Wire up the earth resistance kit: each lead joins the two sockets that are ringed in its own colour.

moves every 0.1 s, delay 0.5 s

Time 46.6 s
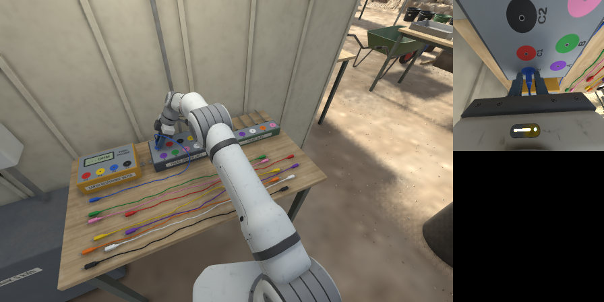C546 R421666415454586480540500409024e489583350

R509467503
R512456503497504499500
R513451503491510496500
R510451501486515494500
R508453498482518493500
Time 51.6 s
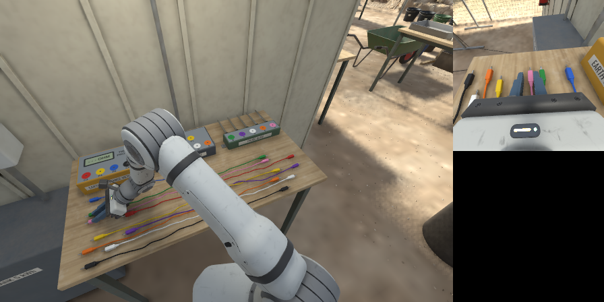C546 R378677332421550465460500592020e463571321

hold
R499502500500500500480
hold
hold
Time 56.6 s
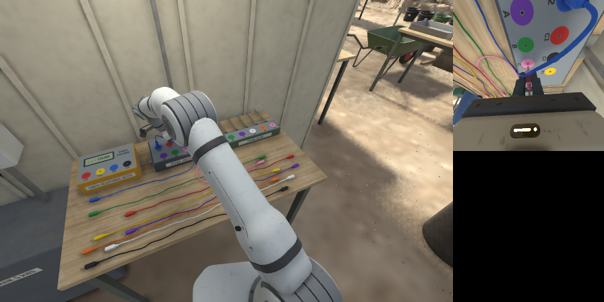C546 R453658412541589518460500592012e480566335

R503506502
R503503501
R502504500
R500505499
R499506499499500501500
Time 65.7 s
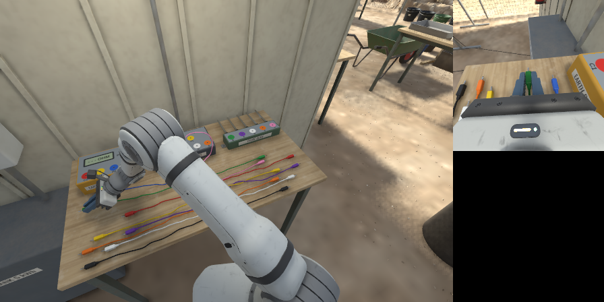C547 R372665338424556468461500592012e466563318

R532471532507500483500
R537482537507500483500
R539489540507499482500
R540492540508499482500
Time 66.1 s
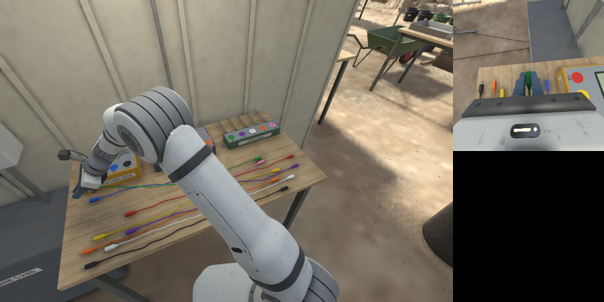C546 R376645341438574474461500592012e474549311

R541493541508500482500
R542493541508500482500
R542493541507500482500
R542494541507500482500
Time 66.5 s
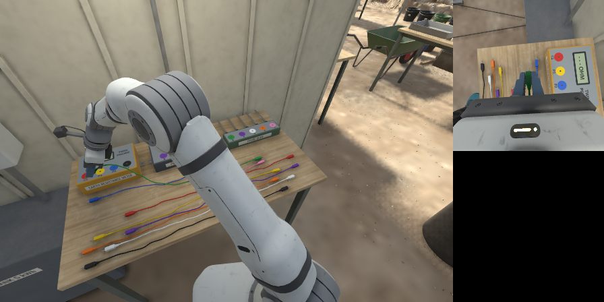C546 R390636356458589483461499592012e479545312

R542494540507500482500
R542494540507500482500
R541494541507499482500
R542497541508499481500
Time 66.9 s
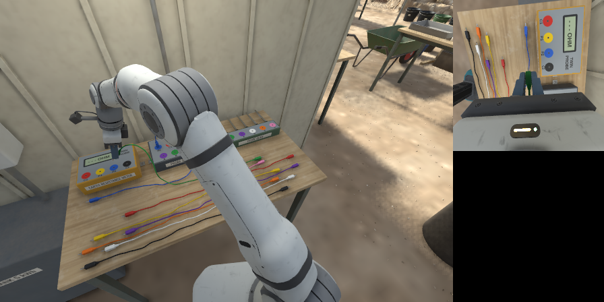C546 R407632373482598493461499592012e482546316

R541502540508499482500
R536515534507500482500
R527532526506500483500
R516546515506500484500
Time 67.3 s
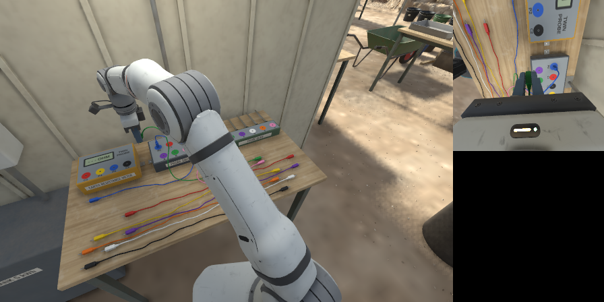C546 R422629388503600502461499592012e482549320

R507552506506499485500
R502548500505499489500
R500541499503500494500
R500529500501500498500
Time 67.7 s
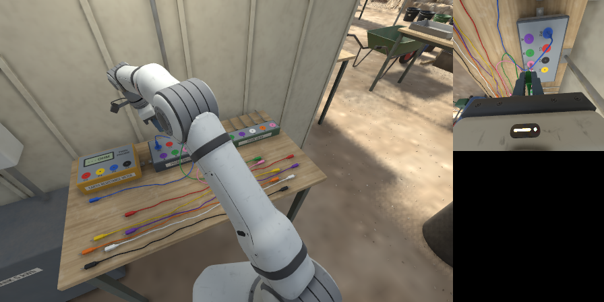C546 R439634405531594514461500592012e480558328

R500518500
R500508499
hold
R500500499
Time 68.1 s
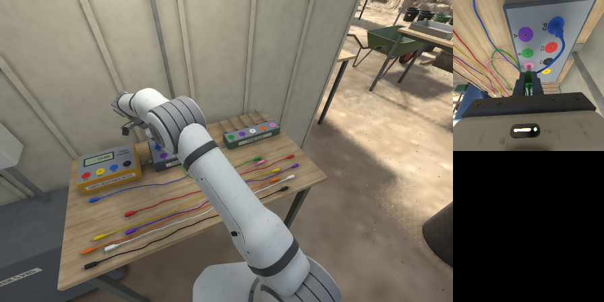C546 R441653406545587520460500592012e474569331

hold
hold
hold
hold
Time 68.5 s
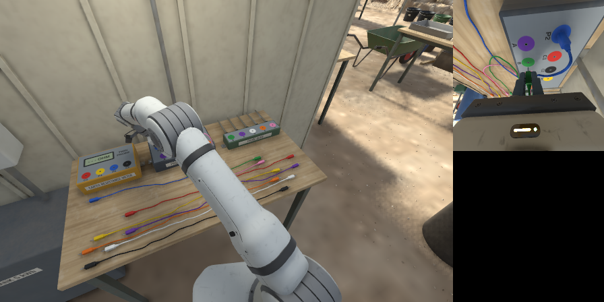C546 R441658406546587520460500592012e472571332

hold
R500507501
R500513502
R501512502
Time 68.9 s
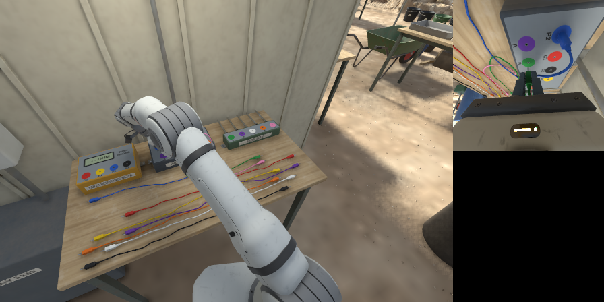C546 R441658406546587520460500592012e472571332

R503506502
R503503501
R502504500
R500505500
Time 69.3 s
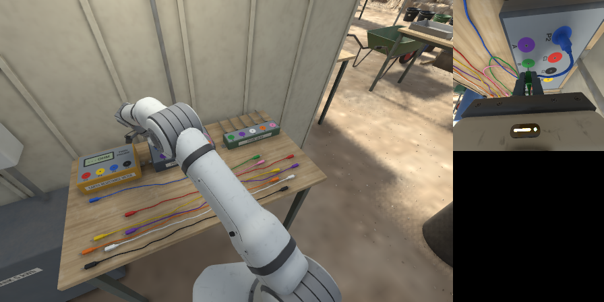C546 R441661407546587520460500592012e472573332

R500507500
hold
hold
hold
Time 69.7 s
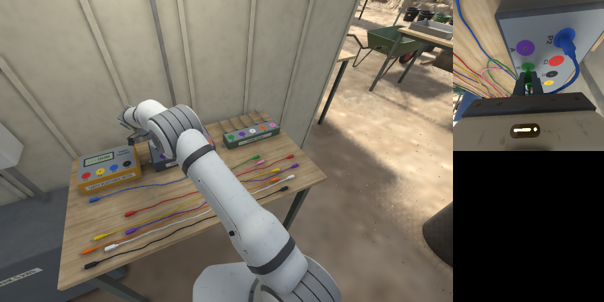C546 R442663407546587520460500592012e472574333

hold
R500506500
R500510500
R500512500
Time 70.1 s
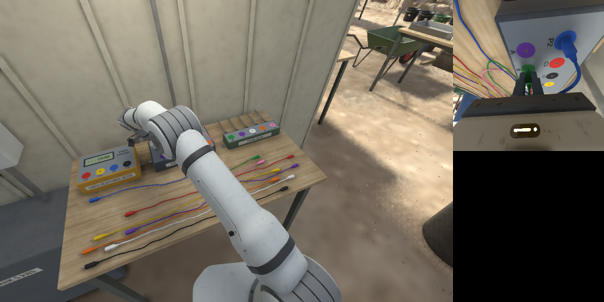C546 R442664407546587520460500592012e472574333

R500515500
R500517500
R500517500
hold
hold
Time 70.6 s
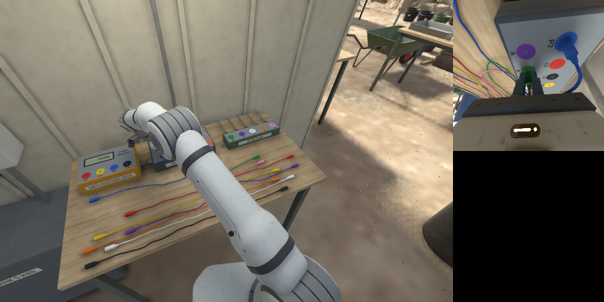C546 R441665407546586521460499592012e471575334

R500511500
R500506500
R500502500
R500499500
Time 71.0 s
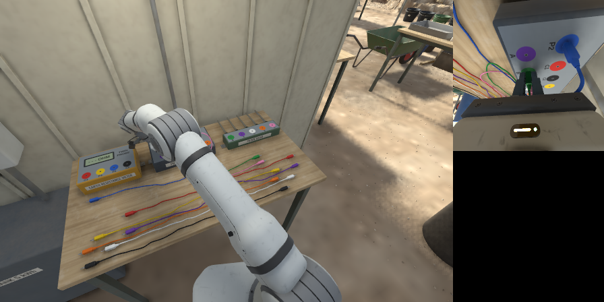C546 R441666408547586521460499592012e470577334

R500499500499500501500
hold
hold
R500498500500500500512
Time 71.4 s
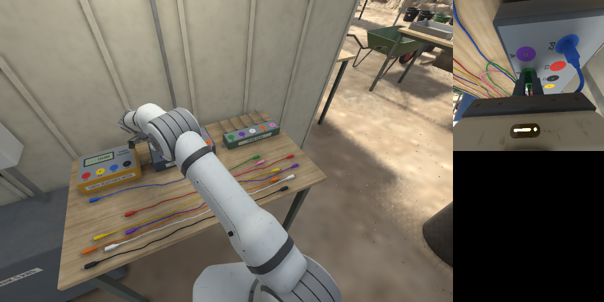C546 R441666407546586521460500592012e471576333

hold
hold
hold
hold
R500501500
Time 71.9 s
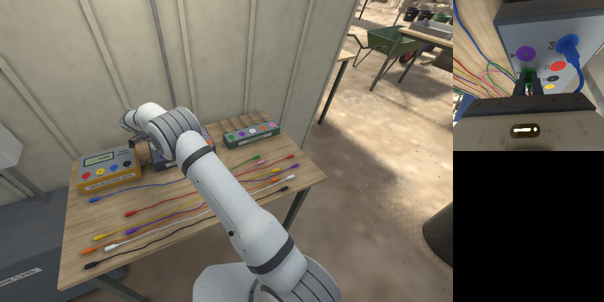C546 R442666407546587520460500592012e471575333

R500498499
R498493499
R495481498
R492467496
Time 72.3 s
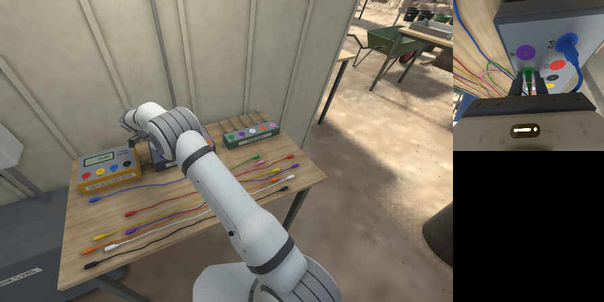C546 R441665407546587520460500592024e472575333

R489454494497497499500
R488447493492491497500
R493445493487485494500
R502445492483481492500
R518453492481479491500
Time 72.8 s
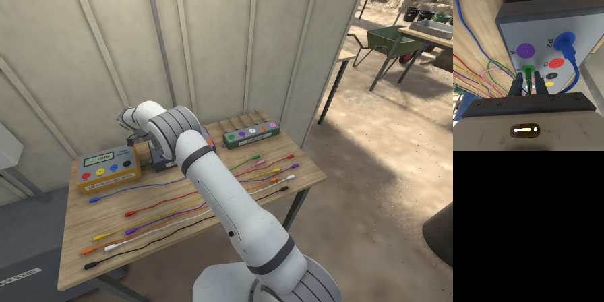C547 R440660406546587520460500592024e472572332

R536466493480479491500
R550480495480479491500
R556492496480478491500
R558500496480478490500
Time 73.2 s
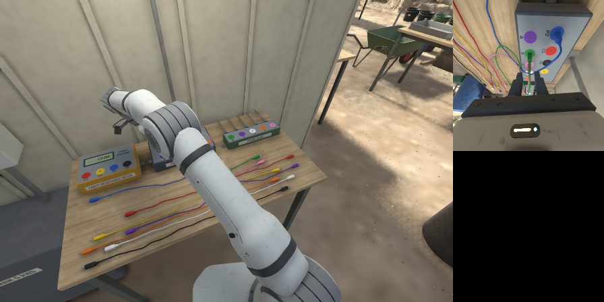C546 R437638404548586516447514583024e472569329

R558504497481478490500
R558504497480478491500
R559503497480478491500
R558503498480478491500
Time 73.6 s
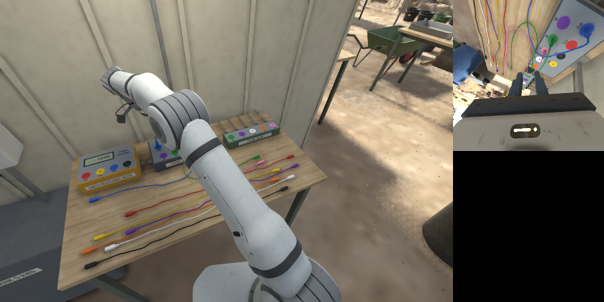C546 R452626401555583507429543556024e481558328

R558503498481478491500
R558504498481478491500
R558503498481478490500
R557503499480478490500
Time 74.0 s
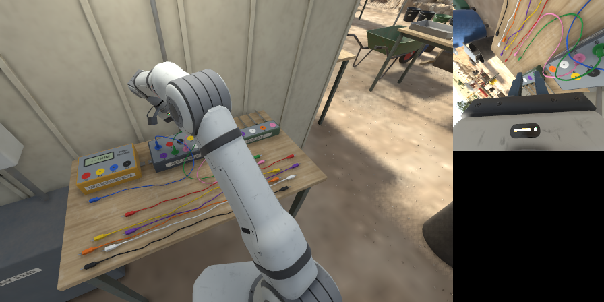C546 R476627400564577503424563516024e491549327

R557503499480478491500
R558503499480478491500
R558503499481478491500
R557504499481478490500
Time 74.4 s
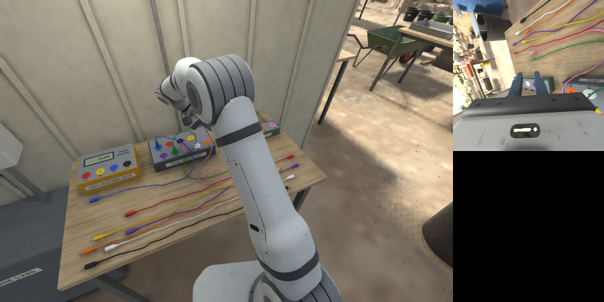C546 R501629399572569504434571474024e500543326

R556505499481479490500
R554510500480479491500
R552518501480478491500
R545529501481478491500
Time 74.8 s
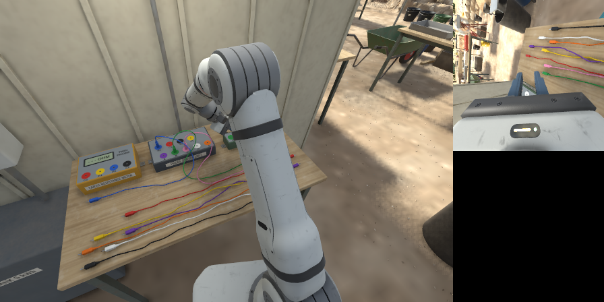C546 R525630398579561510458565436024e509538324

R535541501481478491500
R522549502480478491500
R512554503480478491500
R505553503483481492500
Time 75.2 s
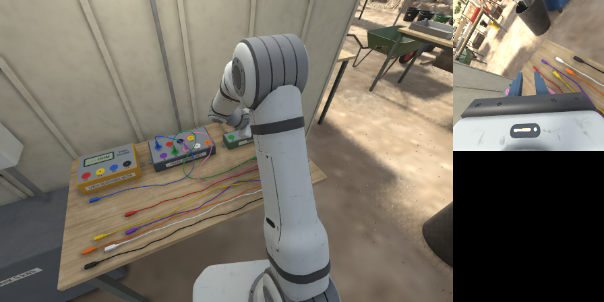C546 R548634398582554518489546412024e519536325

R503549502487485494500
R502538501492491497500
R501524500497496499500
R500512501
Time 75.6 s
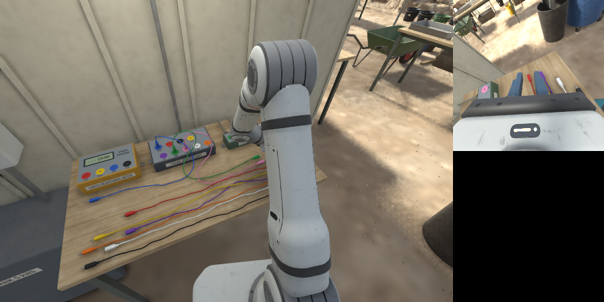C546 R561651399581551529523518404024e522544335

hold
R500500500500500500500
hold
hold
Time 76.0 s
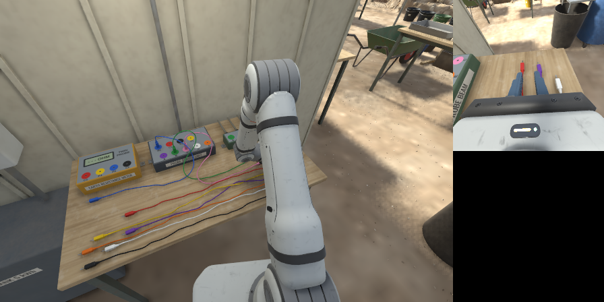C547 R563670400579550536542500409024e521555344

R506502505
R513504512
R523507520
R528509524500501500500
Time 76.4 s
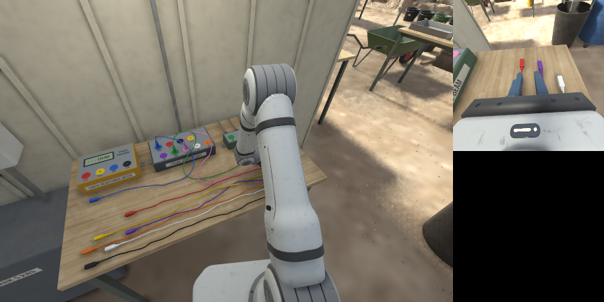C546 R563671400579550536542500409024e521556345

R527510522
R522511518
R514513511
R509514506
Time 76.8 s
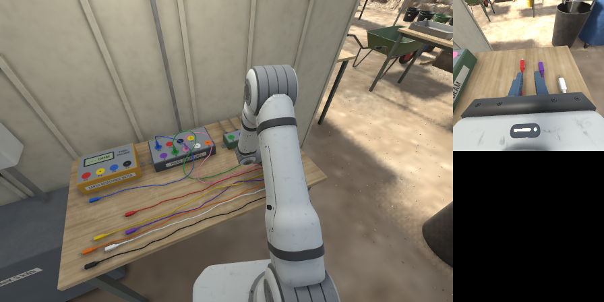C546 R566673403579550536542500409024e525558347

R504512503
R502508501
hold
hold
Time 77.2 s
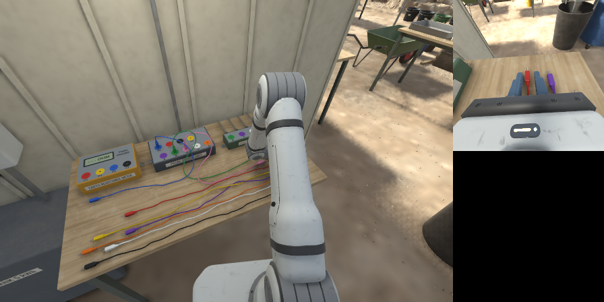C546 R576677412579550535541500409024e531565352

R501502500500500500476
hold
hold
hold
